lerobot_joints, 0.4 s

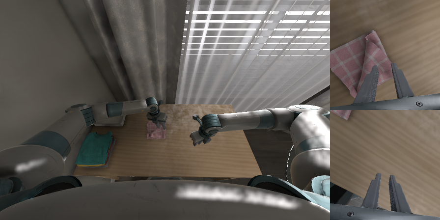R joints 59 47 -100 135 52 -83 71, 357 -201 908, 1 0 -100, 35 -94 0, 20. L joints 55 24 -88 96 -116 71 54, 504 22 835, -7 -21 -97, -30 -93 22, 32. Torso joints 876. Base. Head 0 54. Camera 129 -1 1591, 58 0 -82, 0 -100 0
{"right_j1.pos": 59.4, "right_j2.pos": 47.5, "right_j3.pos": -99.6, "right_j4.pos": 135.3, "right_j5.pos": 51.8, "right_j6.pos": -83.2, "right_j7.pos": 71.4, "right_grip.pos": 16, "left_j1.pos": 54.6, "left_j2.pos": 24.4, "left_j3.pos": -88.0, "left_j4.pos": 96.1, "left_j5.pos": -116.0, "left_j6.pos": 70.7, "left_j7.pos": 53.9, "left_grip.pos": 25, "t1.pos": 876.1, "forward.pos": 0.0, "left.pos": 0.0, "turn_left.pos": 0.0, "pan.pos": -0.1, "tilt.pos": 54.5}

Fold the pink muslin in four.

{"right_j1.pos": 61.3, "right_j2.pos": 54.2, "right_j3.pos": -101.5, "right_j4.pos": 136.4, "right_j5.pos": 52.2, "right_j6.pos": -79.4, "right_j7.pos": 63.0, "right_grip.pos": 16, "left_j1.pos": 52.7, "left_j2.pos": 22.0, "left_j3.pos": -89.0, "left_j4.pos": 95.9, "left_j5.pos": -118.1, "left_j6.pos": 69.6, "left_j7.pos": 54.4, "left_grip.pos": 25, "t1.pos": 876.6, "forward.pos": 0.0, "left.pos": 0.0, "turn_left.pos": 0.0, "pan.pos": -0.2, "tilt.pos": 54.5}
